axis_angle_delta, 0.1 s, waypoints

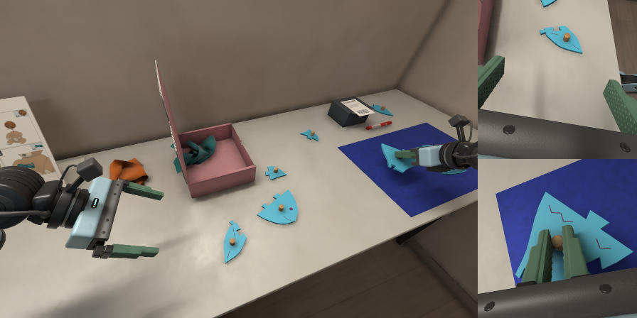R 643 -514 80, 72 13 -68, 18 -98 0, 13. L 387 170 143, 15 -75 -64, -98 -18 -1, 110. Base. Head 0 46. Camera 203 0 510, 70 0 -72, 0 -100 0

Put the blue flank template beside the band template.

right position: 0.4 -1.2 0.0; rotation: -0.04 0.00 -1.00 5.3; gripper: 0.0
left position: 0.0 0.0 0.0
base: 0.0 0.0 0.0
head: -0.7 -0.4
